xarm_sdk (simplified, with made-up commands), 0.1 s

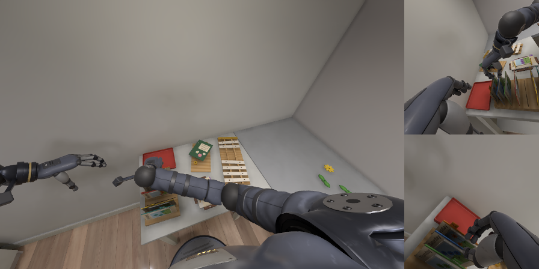R 497 102 154, 7 -1 -100, 100 -3 7, 13, tips 15 33 125, 24 61 125, 6 61 125, -10 40 66, -21 40 60. L 485 316 280, 0 -25 -97, -51 84 -21, 96, tips 15 12 123, 21 -106 124, 4 -106 125, -13 -107 122, -28 -104 102. Base. Camera 126 -23 771, 64 -21 -74, -31 -95 0
right.set_servo_cartesian([496.8, 102.0, 154.4, 176.2, 0.2, 88.0])
right.set_gripper_position(112)
right.move_thumb(15.1, 33.0, 124.6)
right.move_index(23.7, 60.6, 125.0)
right.move_middle(6.4, 60.8, 125.0)
right.move_ring(-10.1, 40.4, 66.3)
right.move_little(-21.5, 39.5, 59.8)
left.set_servo_cartesian([484.6, 315.6, 280.3, -167.7, -7.1, -150.4])
left.set_gripper_position(850)
left.move_thumb(15.1, 12.0, 123.1)
left.move_index(21.1, -105.7, 124.2)
left.move_middle(4.0, -106.2, 125.3)
left.move_ring(-12.5, -106.9, 121.5)
left.move_little(-28.1, -104.4, 102.2)
base.move(0.0, 0.0, 0.0)

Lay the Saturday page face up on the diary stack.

right.set_servo_cartesian([498.0, 102.1, 151.2, 176.1, -0.2, 87.5])
right.set_gripper_position(108)
right.move_thumb(15.1, 33.1, 124.6)
right.move_index(23.7, 59.9, 125.5)
right.move_middle(5.6, 60.7, 125.5)
right.move_ring(-10.7, 40.4, 66.1)
right.move_little(-21.2, 39.6, 59.8)
left.set_servo_cartesian([484.4, 314.4, 281.2, -167.7, -7.1, -150.4])
